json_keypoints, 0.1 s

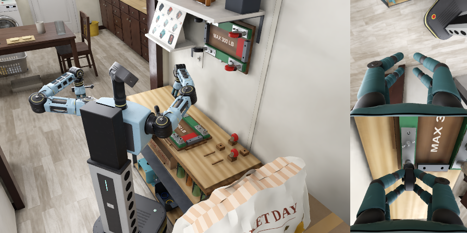R 590 -101 147, -2 1 -100, -83 56 2, 12, tips 19 -13 129, 19 16 130, -19 14 130, -19 -14 129. L 232 449 164, 0 0 -100, -75 -66 0, 19, tips 18 17 131, 19 -18 131, -19 -18 131, -19 17 131. Base. Camera -942 -756 1129, 75 34 -57, 41 -91 1
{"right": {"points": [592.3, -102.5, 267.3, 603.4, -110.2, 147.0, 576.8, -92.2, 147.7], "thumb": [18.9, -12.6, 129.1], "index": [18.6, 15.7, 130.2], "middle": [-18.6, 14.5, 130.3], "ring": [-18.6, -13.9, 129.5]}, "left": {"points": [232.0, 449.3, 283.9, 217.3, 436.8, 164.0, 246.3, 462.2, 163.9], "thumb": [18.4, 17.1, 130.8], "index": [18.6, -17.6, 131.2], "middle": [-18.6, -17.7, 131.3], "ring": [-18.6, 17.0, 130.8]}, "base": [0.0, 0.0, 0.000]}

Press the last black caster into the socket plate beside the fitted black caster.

{"right": {"points": [594.3, -103.5, 261.7, 599.1, -107.0, 141.4, 582.4, -95.9, 142.1], "thumb": [18.8, 23.5, 101.1], "index": [18.6, -35.1, 73.4], "middle": [-18.6, -36.4, 72.4], "ring": [-18.6, 35.1, 77.5]}, "left": {"points": [232.0, 449.3, 283.9, 217.3, 436.9, 163.9, 246.1, 462.2, 163.9], "thumb": [18.3, 16.5, 130.8], "index": [18.6, -17.7, 130.7], "middle": [-18.6, -18.0, 131.4], "ring": [-18.6, 17.3, 130.9]}, "base": [-0.1, -0.1, 0.000]}
